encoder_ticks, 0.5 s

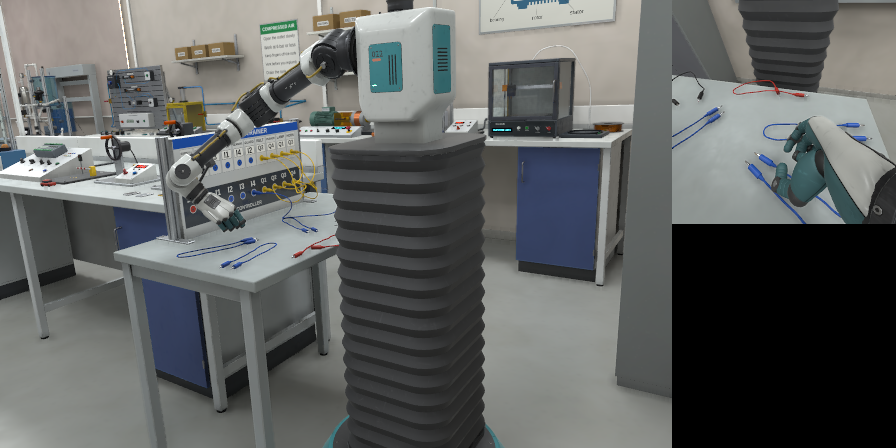R joints -27 68 73 100 -95 -96, 64 -552 845, -57 -5 -82, 8 99 -11, 8, tips 17 30 106, 18 64 108, 7 44 74, -10 40 66, -21 39 59. Torso joints 432. Base. Camera 1231 678 1256, -78 -57 -25, -58 81 -6
1741,2818,2883,3188,964,956,8,17,30,106,18,64,108,7,44,74,-10,40,66,-21,39,59,432,0,0,2048

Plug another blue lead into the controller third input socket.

1764,2788,2723,3301,990,866,8,17,30,106,18,63,107,7,44,74,-10,40,66,-21,39,59,432,0,0,2048
